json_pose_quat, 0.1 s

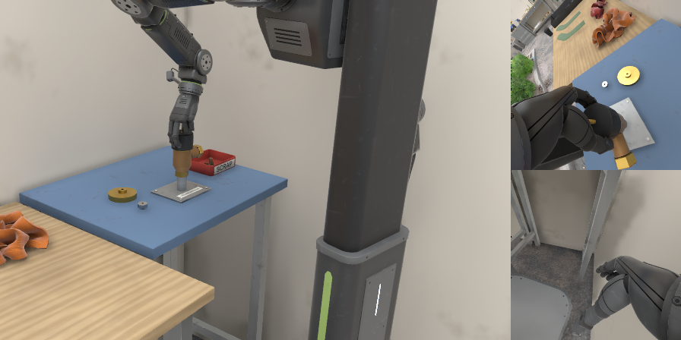R 106 -242 635, -7 36 -93, 98 -15 -13, 81, tips 13 -10 103, 18 89 104, 3 90 105, -11 90 102, -24 88 86. L 433 81 977, 11 -23 -97, 43 -86 26, 54, tips 13 -5 105, 20 -72 105, 5 -72 105, -9 -36 47, -18 -35 43. Base. Camera -701 929 1402, 67 -66 -34, -69 -72 6
{"right": {"position": [0.106, -0.242, 0.635], "rotation": [0.165, -0.752, -0.632, -0.090], "gripper": 0.081, "thumb": [0.013, -0.010, 0.103], "index": [0.018, 0.089, 0.104], "middle": [0.003, 0.090, 0.105], "ring": [-0.011, 0.090, 0.102], "little": [-0.024, 0.088, 0.086]}, "left": {"position": [0.433, 0.081, 0.977], "rotation": [0.126, 0.965, 0.227, 0.027], "gripper": 0.054, "thumb": [0.013, -0.005, 0.105], "index": [0.020, -0.072, 0.105], "middle": [0.005, -0.072, 0.105], "ring": [-0.009, -0.036, 0.047], "little": [-0.018, -0.035, 0.043]}, "base": [0.000, 0.000, 0.000]}

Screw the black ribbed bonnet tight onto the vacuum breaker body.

{"right": {"position": [0.106, -0.243, 0.635], "rotation": [0.165, -0.752, -0.632, -0.091]}, "left": {"rotation": [0.127, 0.961, 0.243, 0.033], "gripper": 0.041, "thumb": [0.013, -0.004, 0.105], "index": [0.020, -0.072, 0.104], "middle": [0.006, -0.072, 0.105], "ring": [-0.009, -0.035, 0.047]}}
